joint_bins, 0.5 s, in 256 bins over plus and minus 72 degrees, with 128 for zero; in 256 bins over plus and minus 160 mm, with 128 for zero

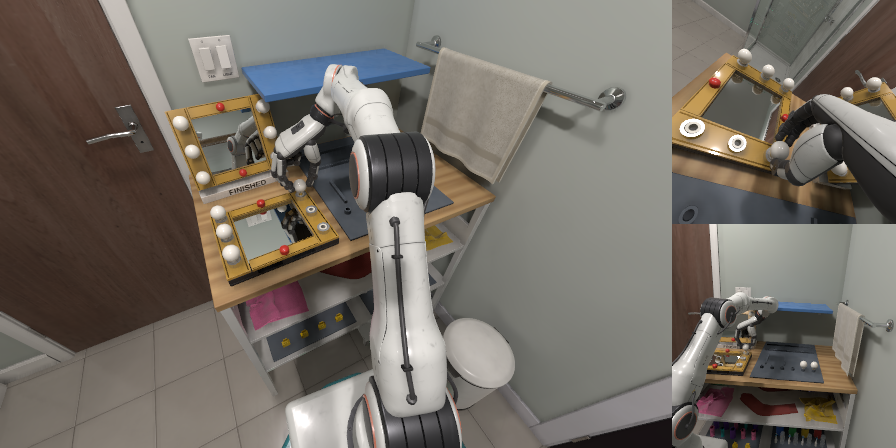R joints 11 34 64 3 106 -135, 683 8 92, 1 0 -100, 6 100 0, 34, tips 22 38 176, 33 93 178, 9 93 178, -14 57 94, -30 55 85. Torso joints 335. Base. Head -20 45. Camera 19 129 584, 67 -24 -71, -34 -94 0

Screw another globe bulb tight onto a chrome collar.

129 109 157 149 82 178 28 130 141 124 127 124 126 128 125 125 128 129 123 129 129 123 128 128 128 128 128 128
